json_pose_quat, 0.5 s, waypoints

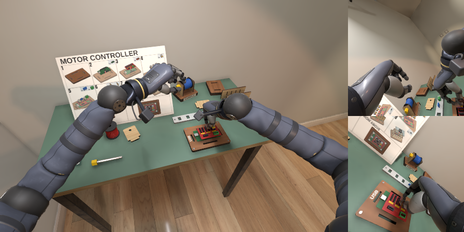R 529 -254 64, 6 -4 -100, 100 3 6, 2, tips 15 34 124, 16 57 125, 6 45 63, -10 43 56, -22 42 51. L 563 -145 242, 35 -68 -65, -29 57 -76, 5, tips 15 -32 124, 15 -62 126, 6 -44 74, -10 -40 66, -21 -39 60. Base. Head -14 46. Camera 128 -19 559, 68 -16 -71, -23 -97 0
{"right": {"position": [0.529, -0.254, 0.064], "rotation": [0.033, 0.698, 0.715, 0.006], "gripper": 0.002, "thumb": [0.015, 0.034, 0.124], "index": [0.016, 0.057, 0.125], "middle": [0.006, 0.045, 0.063], "ring": [-0.010, 0.043, 0.056], "little": [-0.022, 0.042, 0.051]}, "left": {"position": [0.563, -0.145, 0.242], "rotation": [0.098, -0.212, 0.882, -0.409], "gripper": 0.005, "thumb": [0.015, -0.032, 0.124], "index": [0.015, -0.062, 0.126], "middle": [0.006, -0.044, 0.074], "ring": [-0.010, -0.040, 0.066], "little": [-0.021, -0.039, 0.060]}, "base": [0.000, 0.000, 0.000], "head": [-0.236, 0.796]}

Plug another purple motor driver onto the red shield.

{"right": {"position": [0.529, -0.255, 0.058], "rotation": [0.033, 0.698, 0.715, 0.005], "gripper": 0.000, "thumb": [0.017, 0.055, 0.116], "index": [0.020, 0.037, 0.117], "middle": [0.006, 0.045, 0.062], "ring": [-0.011, 0.044, 0.055], "little": [-0.021, 0.041, 0.051]}, "left": {"index": [0.015, -0.061, 0.126], "middle": [0.006, -0.043, 0.074], "ring": [-0.010, -0.040, 0.067]}}
